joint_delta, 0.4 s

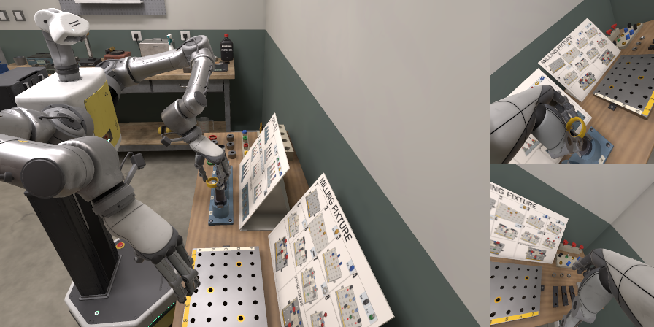R joints 45 133 -61 109 -82 43 -141, 412 -618 294, 0 0 -100, 81 -59 0, 104, tips 9 -10 133, 25 112 135, 7 113 135, -11 113 131. L joints 107 17 -85 96 -114 68 -94, 490 -207 186, 1 -1 -100, -91 42 -1, 36, tips 14 -24 134, 25 -76 136, 7 -76 135, -11 -71 131. Torso joints 690. Base. Camera 524 -953 735, 8 83 -55, 100 -10 0

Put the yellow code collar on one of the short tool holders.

R500499499499500499499500 L461627469614467471495485t500490498i500507498m500503499 B500500500
